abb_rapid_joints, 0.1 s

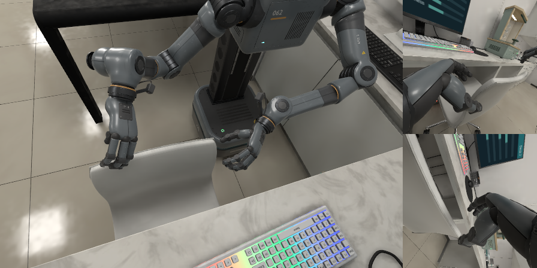R joints -6 36 61 108 -132 75 120, 417 -643 826, 26 -60 -76, 97 18 19, 68, tips 16 4 123, 27 89 125, 6 88 125, -16 85 122. L joints 63 14 -85 89 -12 -29 144, 459 -325 736, -13 -84 -52, -95 25 -17, 71, tips 17 -2 123, 28 -90 125, 6 -90 125, -16 -89 121. Torso joints 414. Camera 691 -553 1353, -44 24 -87, 31 95 11
T_ROB_R: MoveAbsJ [-6.1,35.8,60.7,107.8,-132.1,74.9,120.0], vmax, fine, tool0;
T_ROB_R: g_MoveTo 68.0;
T_ROB_R: Set_thumb [16.4,3.7,123.4];
T_ROB_R: Set_index [27.4,88.8,124.8];
T_ROB_R: Set_middle [5.6,87.7,124.8];
T_ROB_R: Set_ring [-16.0,84.7,121.9];
T_ROB_L: MoveAbsJ [63.0,14.2,-85.4,89.4,-11.6,-29.4,143.9], vmax, fine, tool0;
T_ROB_L: g_MoveTo 71.3;
T_ROB_L: Set_thumb [17.0,-2.3,123.3];
T_ROB_L: Set_index [27.5,-90.4,125.3];
T_ROB_L: Set_middle [5.6,-89.8,124.5];
T_ROB_L: Set_ring [-16.3,-88.5,121.0];
Set_torso [413.7];

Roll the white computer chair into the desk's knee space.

T_ROB_R: MoveAbsJ [-6.6,38.2,63.7,110.6,-130.3,79.7,122.2], vmax, fine, tool0;
T_ROB_R: g_MoveTo 73.4;
T_ROB_R: Set_thumb [16.8,1.1,123.2];
T_ROB_R: Set_index [27.2,91.2,124.7];
T_ROB_R: Set_middle [5.6,91.7,124.4];
T_ROB_R: Set_ring [-16.5,91.1,121.1];
T_ROB_L: MoveAbsJ [63.6,19.6,-85.0,95.9,-9.4,-30.4,142.7], vmax, fine, tool0;
T_ROB_L: g_MoveTo 72.9;
T_ROB_L: Set_thumb [17.1,-1.2,123.3];
T_ROB_L: Set_index [28.0,-91.4,125.3];
T_ROB_L: Set_middle [5.6,-90.7,124.4];
T_ROB_L: Set_ring [-16.7,-91.1,121.4];
